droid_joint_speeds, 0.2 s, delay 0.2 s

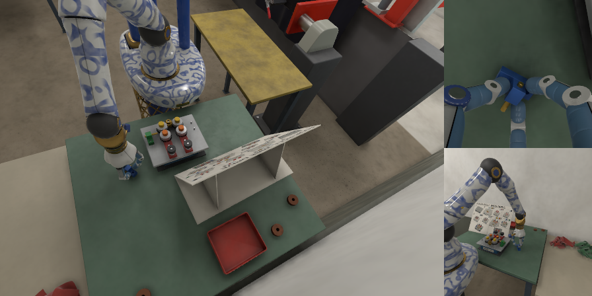R joints 44 37 16 109 -17 36 -53, 437 -233 33, 0 -2 -100, 81 59 -1, 22, tips 0 -19 147, 16 9 147, -17 10 147. Torso joints 575. Base. Camera 823 -149 725, -42 31 -85, 42 90 12

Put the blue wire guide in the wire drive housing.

[0.00, 0.00, 0.00, 0.00, 0.00, 0.00, 0.00, 0.98, 0.000, 0.035, -0.014, -0.041, -0.024, -0.021, 0.041, -0.024, -0.021, 0.000, 0.000, 0.000, 0.00]
